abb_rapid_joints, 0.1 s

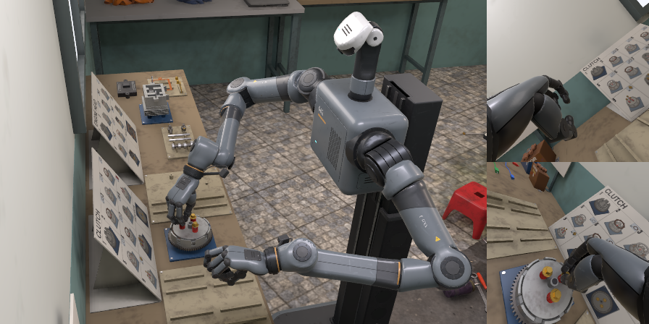R joints 48 55 -67 117 38 -50 44, 550 -43 94, 3 4 -100, 80 60 5, 4, tips 16 37 123, 24 55 124, 6 60 125, -13 42 58. L joints -24 56 -3 129 -6 -19 57, 529 306 198, 64 -12 -76, -74 14 -66, 13, tips 17 -26 108, 26 -67 110, 6 -44 75, -13 -40 67. Torso joints 711. Base. Camera 731 1221 1154, -23 -80 -55, -97 25 4
T_ROB_R: MoveAbsJ [47.9,55.4,-67.5,116.8,38.3,-50.1,44.2], vmax, fine, tool0;
T_ROB_R: g_MoveTo 3.7;
T_ROB_R: Set_thumb [16.5,37.5,122.8];
T_ROB_R: Set_index [24.2,55.5,124.5];
T_ROB_R: Set_middle [5.6,59.9,125.1];
T_ROB_R: Set_ring [-13.4,41.9,58.0];
T_ROB_L: MoveAbsJ [-23.9,56.3,-3.2,128.8,-5.7,-18.6,56.9], vmax, fine, tool0;
T_ROB_L: g_MoveTo 13.2;
T_ROB_L: Set_thumb [17.2,-25.7,108.0];
T_ROB_L: Set_index [25.8,-67.0,109.5];
T_ROB_L: Set_middle [5.6,-43.8,75.0];
T_ROB_L: Set_ring [-13.1,-40.1,66.7];
Set_torso [710.6];
Set_base [0.0,0.0,0.0];

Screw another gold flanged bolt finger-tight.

T_ROB_R: MoveAbsJ [43.8,47.2,-65.5,116.6,22.1,-69.8,69.5], vmax, fine, tool0;
T_ROB_R: g_MoveTo 0.0;
T_ROB_R: Set_thumb [18.5,55.3,115.8];
T_ROB_R: Set_index [23.3,46.4,121.2];
T_ROB_R: Set_middle [5.6,47.6,119.9];
T_ROB_R: Set_ring [-13.4,42.9,57.1];
T_ROB_L: MoveAbsJ [-23.8,56.2,-3.2,128.8,-5.7,-18.6,56.9], vmax, fine, tool0;
T_ROB_L: Set_thumb [17.2,-25.8,108.0];
T_ROB_L: Set_index [26.0,-67.1,109.5];
T_ROB_L: Set_middle [5.6,-43.8,75.1];
T_ROB_L: Set_ring [-13.3,-40.1,65.9];
Set_base [-0.1,0.0,0.0];
